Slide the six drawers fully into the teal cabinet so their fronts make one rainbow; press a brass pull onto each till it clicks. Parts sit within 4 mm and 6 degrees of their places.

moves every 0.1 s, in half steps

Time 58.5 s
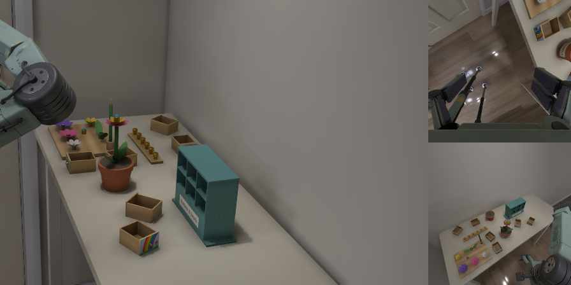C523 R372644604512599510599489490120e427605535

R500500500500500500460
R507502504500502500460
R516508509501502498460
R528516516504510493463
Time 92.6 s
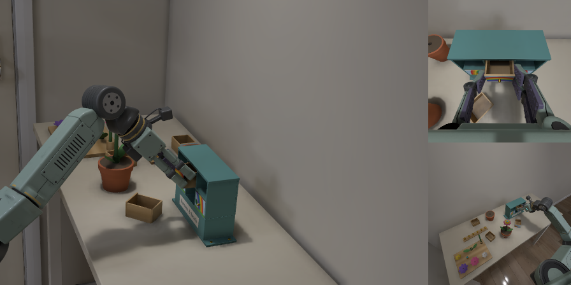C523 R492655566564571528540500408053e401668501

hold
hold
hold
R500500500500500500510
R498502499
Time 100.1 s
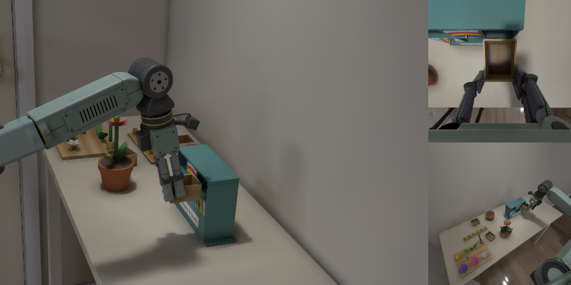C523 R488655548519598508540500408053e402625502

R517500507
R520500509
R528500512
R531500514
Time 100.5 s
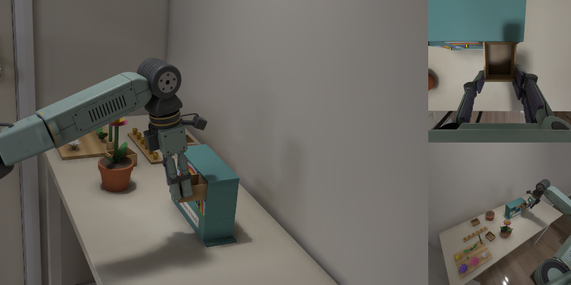C523 R493655550519598508540500408053e406625504

R531500514
R528502512
R521502508
R513500505
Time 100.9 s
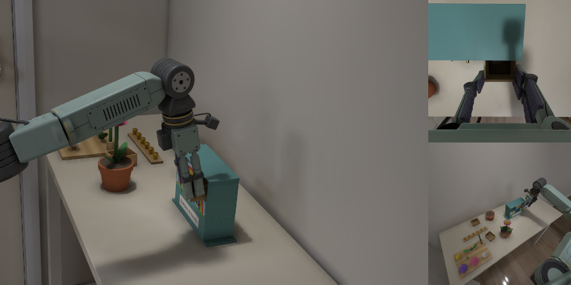C523 R498655552519598508540500408053e411624508

hold
hold
R500500500
hold
R500500500500500500511
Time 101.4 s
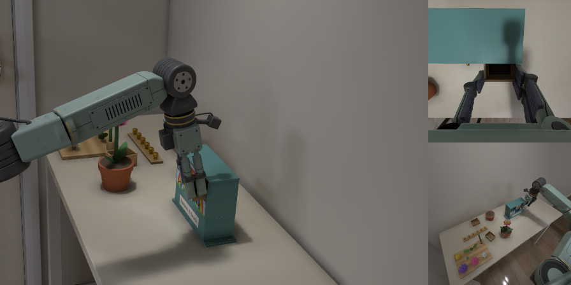C523 R499655553519598508540500408053e412624508

hold
R498502499
R497502498
R493502496
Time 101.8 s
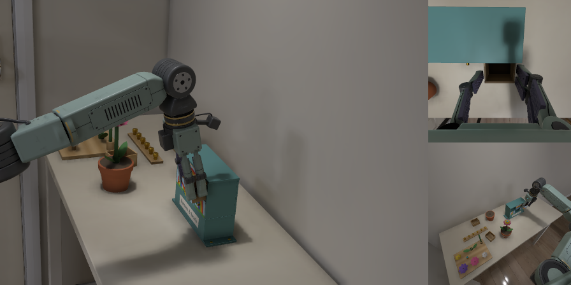C523 R499656552519598508540500408064e411625508

R487500495502500497500
R481498493504500493500
R470500487506500485500
R461500487509500480500
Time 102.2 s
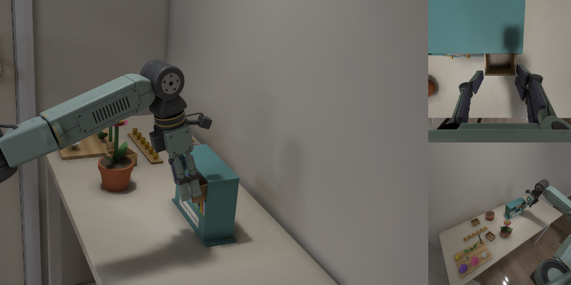C523 R495655551525596510540500408064e405627503

R462500494508500482500
R473498507505500487480
R501500519503500495500
R524500523
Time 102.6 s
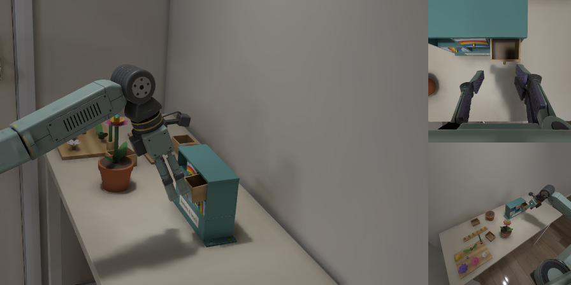C523 R490655552535593514539500408059e397631498

R535502520
R535500516
R526500511
R518500508
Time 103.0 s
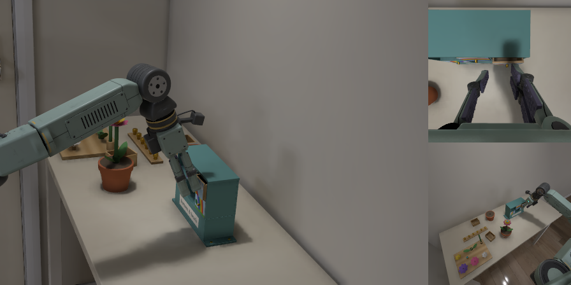C523 R496655555534593515540500408044e403630502

R511500504
R507500504
hold
hold
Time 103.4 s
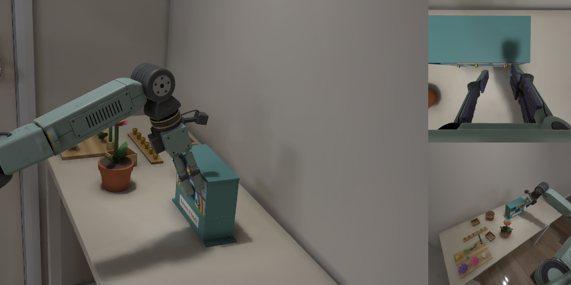C523 R498655556534593514539500408044e405629503

hold
R490498497
R479492497
R472478512500498500500
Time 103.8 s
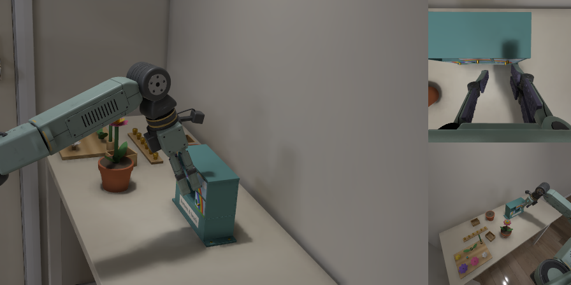C523 R495654556534593515539500408044e403629502

R470462536500492500532
R469450565501482498500
R470444584501472498500
R473454598501460498500
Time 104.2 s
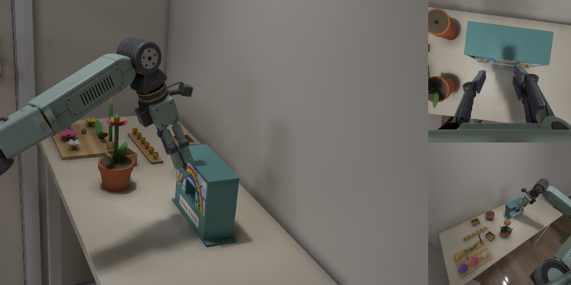C523 R489643571533592520553500416060e405624504

R481470605503452499500
R486482608503450499500
R488490609503450499500
R491494608503450499500
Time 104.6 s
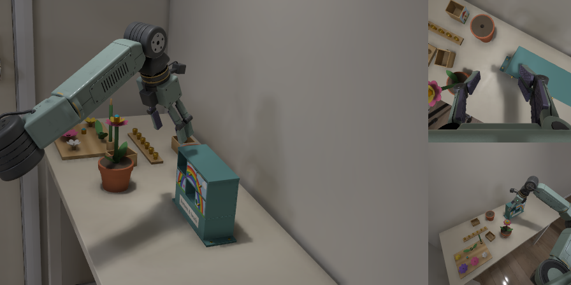C523 R485640594523592532581500441076e416623512

R494496605504450498500
R496502606504448498500
R497508605503450499500
R500514607503450499500
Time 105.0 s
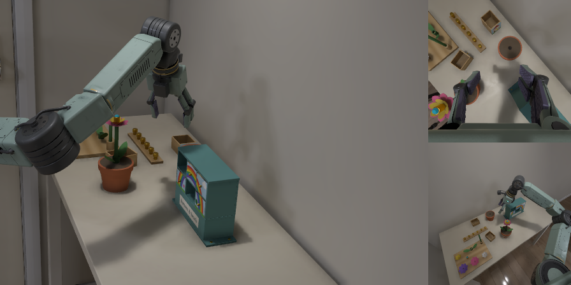C523 R485640617510591540597500475076e430625524

R506522605504450500500
R512532599504450500500
R519542594504450500500
R527556585504450498500
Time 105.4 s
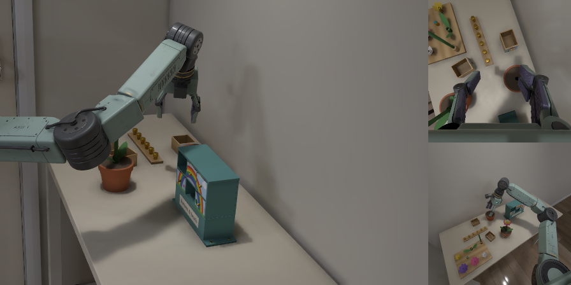C523 R488648638493590543599501513076e444630542

R534566573504452498500
R539576564503460499500
R543580557502472501500
R537570547501484498500
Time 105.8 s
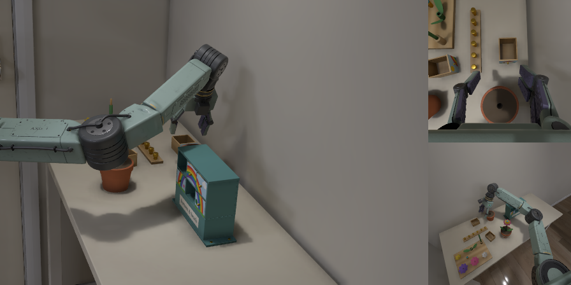C523 R496664652481589541592501540076e451638560

R529556538501492498500
R520538525
R512524516
R504510505
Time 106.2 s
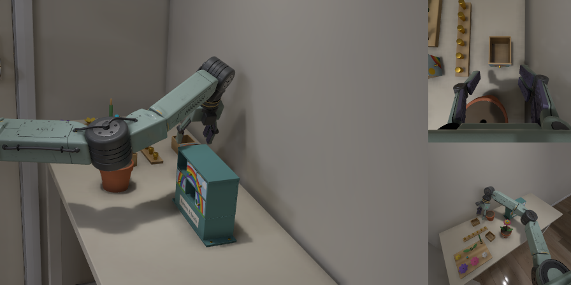C523 R499672657480589541591501542076e453642567

hold
hold
hold
hold
R498506503
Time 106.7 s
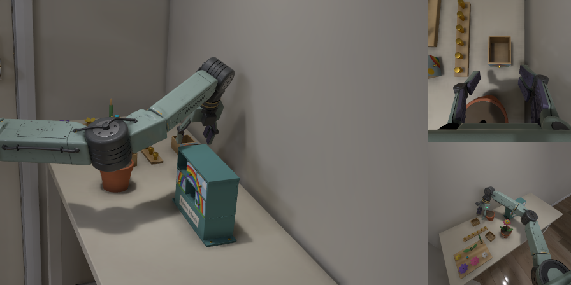C523 R499672657481589541591500541076e453642567

R495516509
R491528520500502500500
R487536527
R488536525
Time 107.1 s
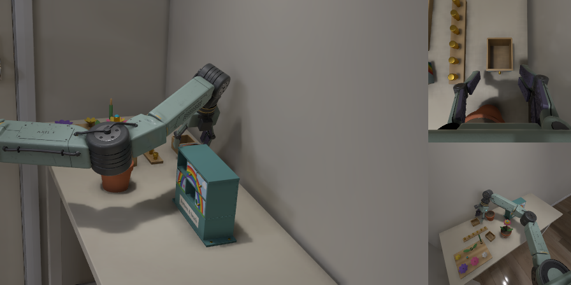C523 R497678661481589541591500541076e453645568

R491528520500500500493
R493520512
R497514505500500500471
R501506503
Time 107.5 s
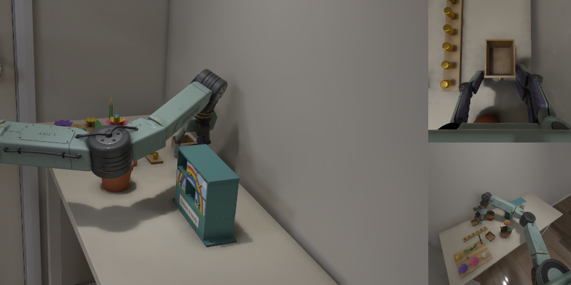C523 R496682664481589541591500541061e453648569

hold
R499498502
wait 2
R500500500
R500498500
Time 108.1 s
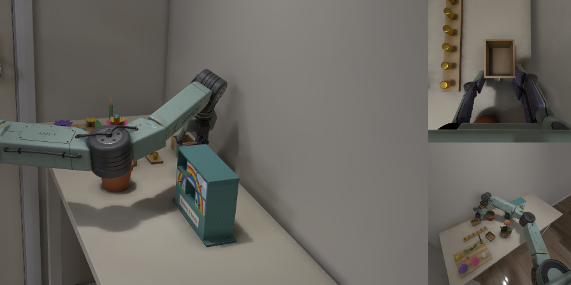C523 R496682664481589541591500541053e454648569

R499488497
R495472493
R486450476500502500500
R477432459500504500500
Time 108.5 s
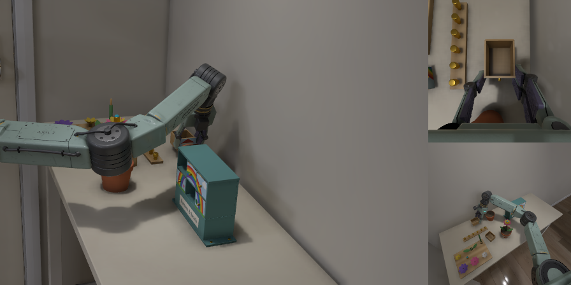C523 R495676662482589541592500540053e453645567

R472416444500512500500
R468408440502520501500
R465406436502528501500
R465410436499536502500e470458429
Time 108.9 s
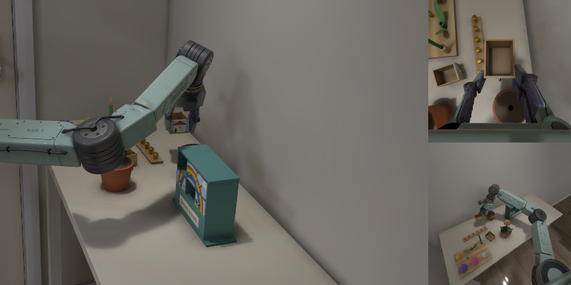C523 R488657649489589544596499527053e449637552

R466414434499542502500e466458432
R469422434499542502500
R469426426501544503500
R466434423501544503500
